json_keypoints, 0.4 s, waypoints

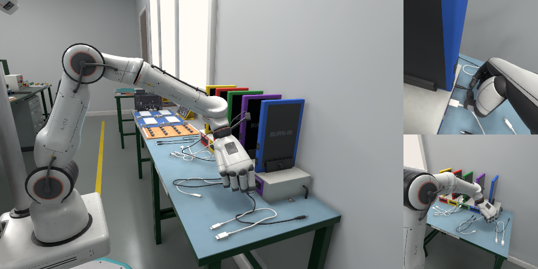R 626 -214 37, 29 4 -96, -26 -96 -12, 2, tips 24 50 154, 26 84 157, 9 62 105, -14 57 94, -30 56 85. Base. Camera 150 -748 452, 47 83 -30, 88 -48 2
{"arm": {"points": [590.7, -219.0, 151.4, 628.8, -204.0, 38.0, 623.2, -224.7, 35.5], "thumb": [24.3, 49.7, 153.9], "index": [25.7, 83.6, 156.9], "middle": [9.1, 61.6, 105.0], "ring": [-14.0, 56.7, 93.6], "little": [-30.4, 55.9, 84.6]}, "base": [0.0, 0.0, 0.000]}

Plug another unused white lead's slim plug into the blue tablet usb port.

{"arm": {"points": [573.8, -222.8, 167.9, 610.6, -201.4, 54.9, 606.2, -228.9, 51.7], "thumb": [24.3, 45.3, 155.1], "index": [24.7, 87.0, 156.8], "middle": [9.0, 61.9, 105.6], "ring": [-14.0, 56.7, 94.0], "little": [-30.4, 55.9, 84.2]}}
